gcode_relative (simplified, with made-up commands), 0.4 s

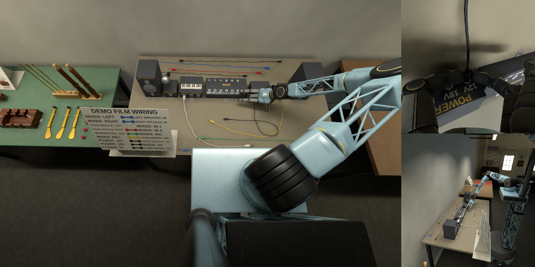R 669 -165 30, 36 37 -86, 1 92 40, 17, tips 0 -21 157, 30 113 166, 0 19 160, -30 116 164. Base. Head 0 69. Camera -4 203 1112, 36 0 -93, 0 -100 0

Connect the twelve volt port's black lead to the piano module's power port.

G91 G1 X-26.2 Y4.5 Z26.3 A-2.8 B-5.9 C7.6 S22.9
M100 (thumb) 0.0 -2.7 0.9
M100 (index) 0.0 4.8 -4.5
M100 (middle) 0.0 2.3 1.1
M100 (ring) 0.0 3.5 -3.8
